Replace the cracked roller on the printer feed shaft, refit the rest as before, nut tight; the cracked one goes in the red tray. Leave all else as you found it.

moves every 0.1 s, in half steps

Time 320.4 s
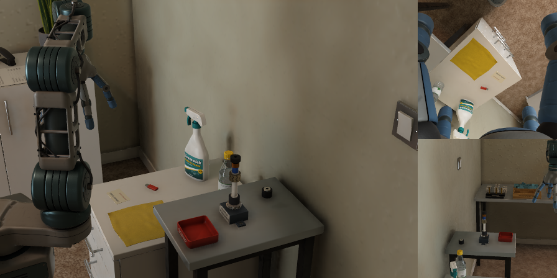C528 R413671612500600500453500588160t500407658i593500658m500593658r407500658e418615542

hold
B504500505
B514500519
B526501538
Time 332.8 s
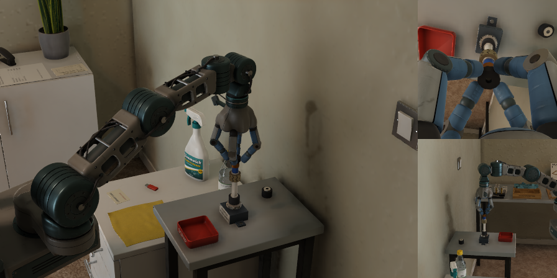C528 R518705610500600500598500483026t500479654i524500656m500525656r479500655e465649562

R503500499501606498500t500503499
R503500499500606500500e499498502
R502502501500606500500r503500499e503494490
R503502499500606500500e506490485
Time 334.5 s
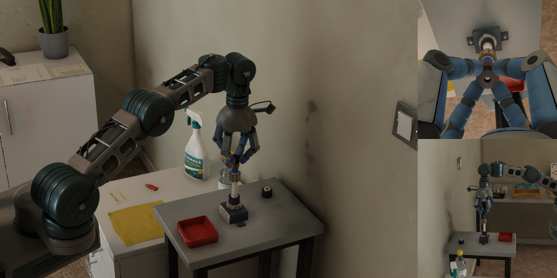C528 R518705610500600500451500413023t500479655i522500656m500521655r480500656e464650564

R501500498500456500500
R501500498500428500500t500508496
R501500498500404500500
R501500498500394500500i485499493r516499492
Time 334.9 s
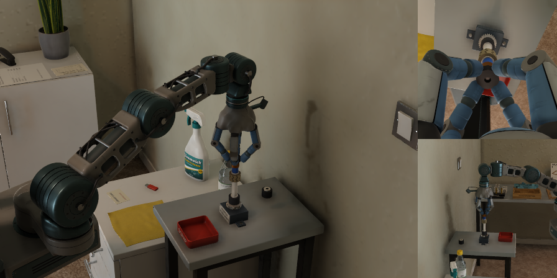C528 R518705610500600500497500400023t500479655i521500656m500521655r480500655e465650563

R501500498500392500500
R500500500500392500500
R500500500500392500500e494438499
R500500500500392500500i485499492r516499491
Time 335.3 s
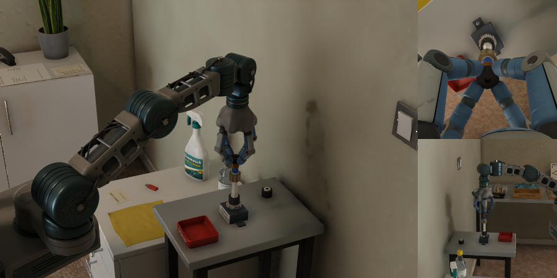C528 R518705610500600500569500427023t500479655i521500656m500521655r480500655e465646561

R500500500500394500500i485499492r516499491
R500500500500394500500i485498492r516498491
R500500500500394500500i485498493m499487494r516498492e497502498
R500500500500394500500i485498493m499487494r516498492
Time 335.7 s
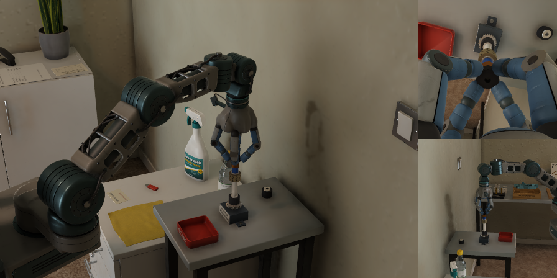C528 R518705610500600500600500497023t500479654i522500656m500521655r480500655e465642561

R500500500500394500500i485498493m499487494r516498492
R499500502500394500500i485498493m499487494r516498492
R497500501500394500500i485498493m499487494r516498492e501504503
R497500501500394500500i485498493m499487494r516498492
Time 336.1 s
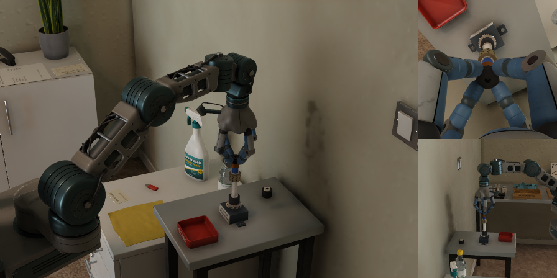C528 R518705610500600500573500569023t500479654i522500656m500521655r480500655e465642561

R497500501500394500500i485498492m499487493r516498491
R497500501498394499500i485497492m499487493r516497491
R497500501498394499500i485497492m499487493r516497491
R498500499500394500500i485497493m498487494r516497492
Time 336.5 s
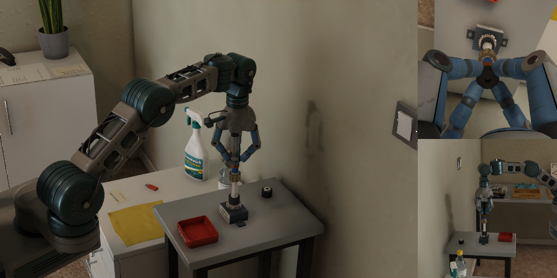C528 R518705610500600500503500600023t500479654i521500655m500521655r480500655e465642561

R498500499499394502500i486497493m498487494r517497491
R498500499498394499500i486497493m498487494r517497491
R498500499498396499500i486497493m498487494r517497491e495502504
R498500499500396500500i486497493m498487494r517497491
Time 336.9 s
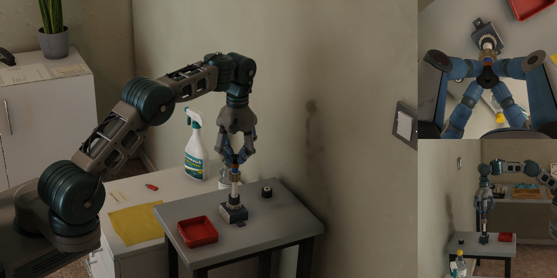C528 R518705610500600500432500573023t500479654i521500655m500521655r480500655e465641561

R498500499500394500500t500509496i486497493m498487494r517497491
R498500499500394500500i486497493m498487494r517497491e498500499
R498500499500394500500i486497493m498488494r517497491
R498500499500394500500i486496493m498488494r517497491
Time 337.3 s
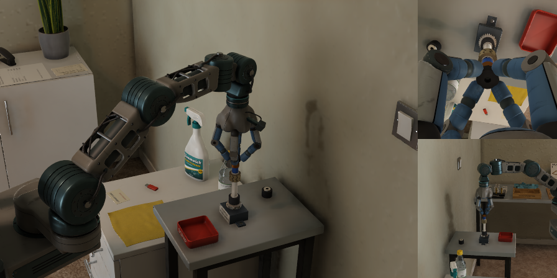C528 R518705610500600500401500514023t500479654i521500655m500521655r480500655e465641561

R498500499498398499500i486496493m498488494r517497491
R498500499498422499500i486496493m498488494r517496491
R499500497500448500500i486496493m498488495r517496491e498504499
R500500500502460501500i486496493m498488495r517496491
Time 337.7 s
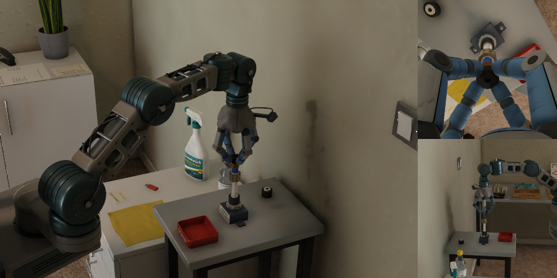C528 R518705610500600500414500448023t500479654i521500656m500521655r480500655e465642562

R498500499500462500500i486496494m498488495r517496491
R499500497500462500500i486496493m498488494r517496491
R499500497500470500500i486496493m498488494r517496491
R499500497500486500500t500510495i486496493m498489495r517496491
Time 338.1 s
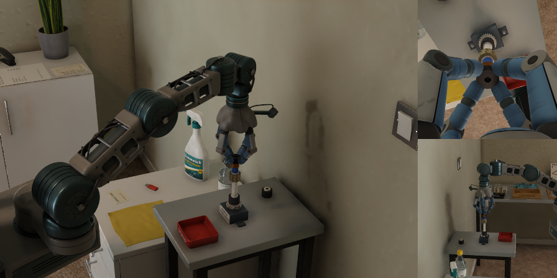C528 R518705610500600500430500429023t500479655i522500656m500521655r480500655e466648561

Ri486496493m498489495r517496491
Ri486496493m498489495r517496491
Ri486496493m498489495r517496491
Rt500505498i493498497m499494498r509498496
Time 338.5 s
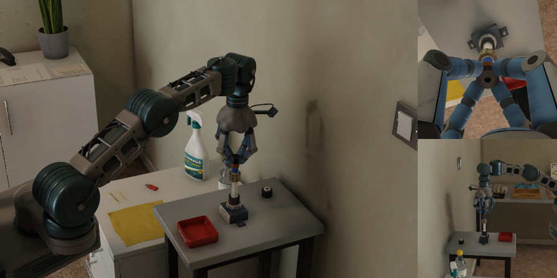C528 R518705610500600500432500427023t500479654i522500656m500521655r480500655e467648561

R501500498500504500500t500499500i500500501m500499500r499500500
R501500498500516500500i501500500m500501500
R501500498500534500500e505506499
R500500500500558500500
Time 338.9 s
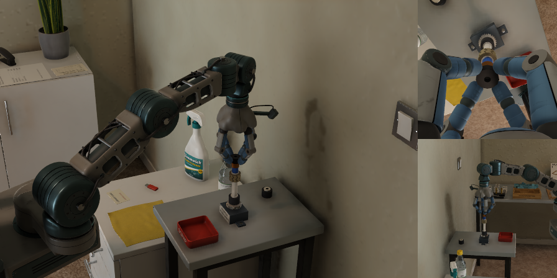C528 R518705610500600500420500440026t500477655i523500656m500522656r478500656e467649561

R501502498500584500500e503502499
R498500499500598500500
R500500500500604500500
R500500500500606500500r502500499
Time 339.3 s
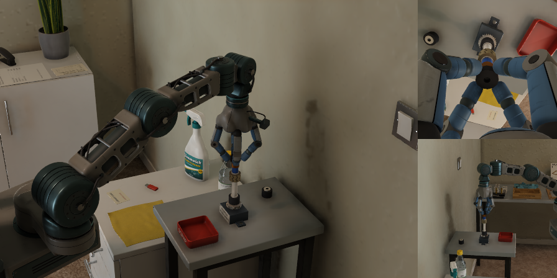C528 R518705610500600500400500498026t500477655i523500656m500523656r478500656e466648561

R500500500500606500500
R500500500500606500500t500502499m500499499r503500499e497462501
R500500500500604500500
R498500499500604500500
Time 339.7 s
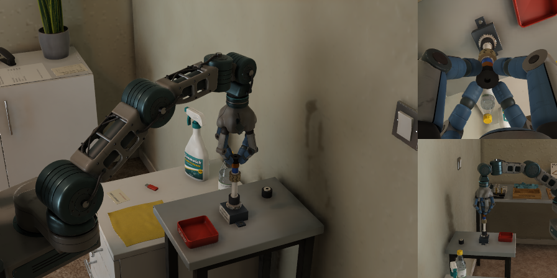C528 R518705610500600500434500575026t500478655i523500656m500523655r478500655e465642561

R498500499500606500500
R498500499500606500500r503500499e499506502
R498500499500606500500m500498500
R498498499500606500500r504500499
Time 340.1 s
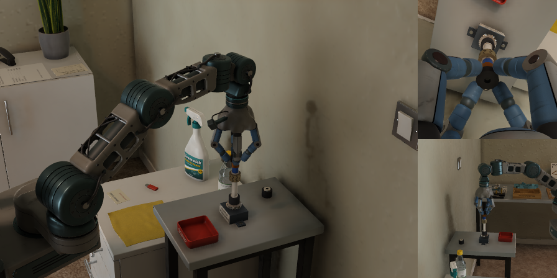C528 R518705610501600500507500600026t500478654i523500656m500523656r478500656e464643562

R500498500500604500500r504500498
R500500500502604501500t500502500m500497499e506500497
R500500500502606501500r504500498
R498500499500606500500r504500498
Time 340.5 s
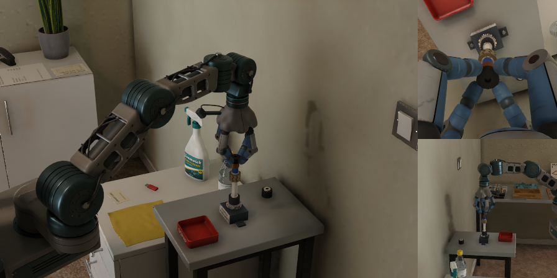C528 R518705610500600500568500573025t500478655i523500656m500523656r478500655e465643561

R500500500500606500500r504500498
R500500500500606500500
R500498500500606500500r505500498
R500498500500606500500t500501499m500497498
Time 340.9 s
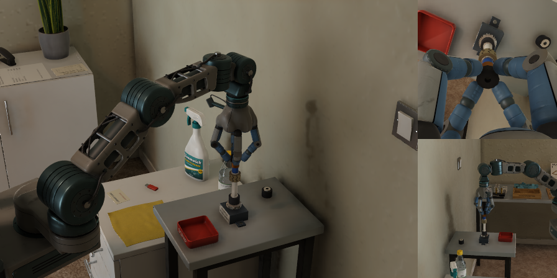C528 R518705610500600500600500494025t500478655i523500656m500523656r478500655e464642562

R500500500500604500500i499500499
R500500500500604500500
R500498500501606498500t500502499
R500498500501606498500i498500500m500497499
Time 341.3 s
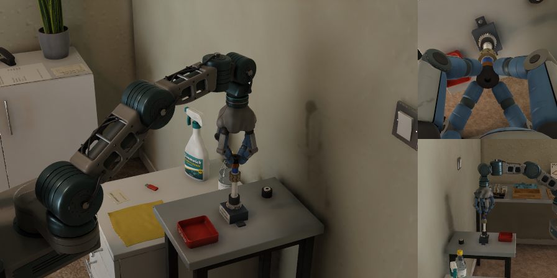C528 R518705610500600500574500432026t500478655i524500656m500522655r479500655e464644562

R500498500500606500500e501512498
R500500500502606501500e502508497
R500500500500606500500
R500498500500606500500i498500499
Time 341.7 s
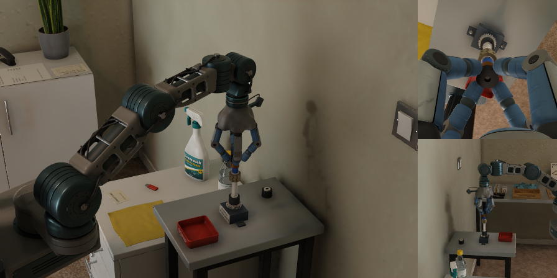C528 R518705610500600500495500400026t500478655i523500656m500522655r479500655e465646562

R500500500500606500500m500497499
R500500500500582500500m500496499
R500500500500540500500r505500497
Ri497500499
